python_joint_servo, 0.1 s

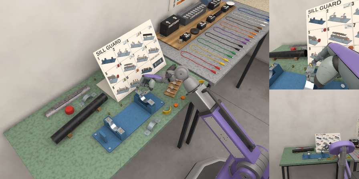R joints 2 123 95 42 -70 23, 668 148 94, 12 80 -59, 99 -6 11, 9, tips 16 26 122, 16 67 123, 7 33 70, -8 29 64, -17 31 56. Torso joints 229. Base. Camera 198 694 929, 45 -48 -75, -75 -66 -2
arm.servo_j([0.030, 2.139, 0.095, 0.725, -1.214, 0.407])
arm.gripper.move(0.009)
arm.move_thumb(0.016, 0.026, 0.122)
arm.move_index(0.016, 0.067, 0.123)
arm.move_middle(0.007, 0.033, 0.070)
arm.move_ring(-0.008, 0.029, 0.064)
arm.move_little(-0.017, 0.031, 0.056)
torso.move(0.229)
base.move(0.000, 0.000, 0.000)

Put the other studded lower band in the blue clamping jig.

arm.servo_j([0.031, 2.116, 0.088, 0.722, -1.209, 0.401])
arm.gripper.move(0.000)
arm.move_thumb(0.019, 0.044, 0.117)
arm.move_index(0.018, 0.049, 0.119)
arm.move_ring(-0.008, 0.029, 0.063)
arm.move_little(-0.017, 0.031, 0.057)
